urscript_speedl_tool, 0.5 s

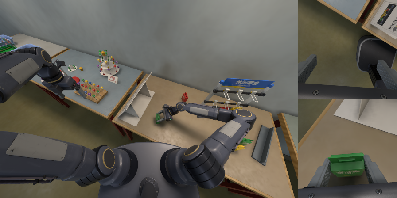R 76 758 352, -71 71 -5, -7 0 100, 55. L -410 429 326, 0 100 0, 100 0 0, 110. Base. Head 0 54. Camera 830, 0 81 58, 100 0 0

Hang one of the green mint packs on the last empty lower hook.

speedl(in_tool([0.027, -0.002, -0.039, -0.02, -0.01, 0.03]), a=5) # right
rq_move(133) # right
speedl(in_tool([0.000, 0.000, 0.000, 0.00, 0.00, 0.00]), a=5) # left
rq_move(0) # left
set_base([0.000, 0.000, 0.000])
set_head([0.00, 0.00])
